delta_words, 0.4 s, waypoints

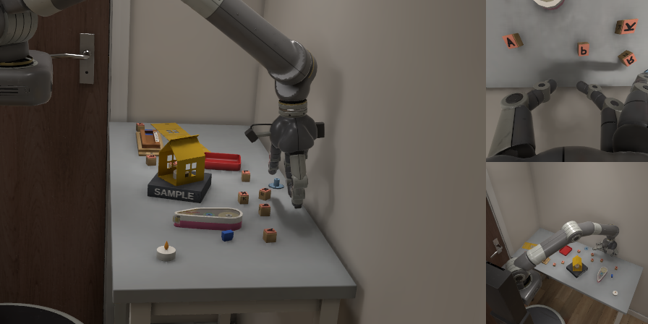R 157 550 1446, 12 99 1, -11 0 99, 36, tips 0 -31 176, 30 123 159, 0 28 178, -30 123 159. Camera 617, 3 32 95, 100 -8 0

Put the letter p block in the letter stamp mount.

R left 44 up 1 away 16 tipnear 1 ccw 3 tipleft 7 open 1t500500500i500503497m500501500r500503497
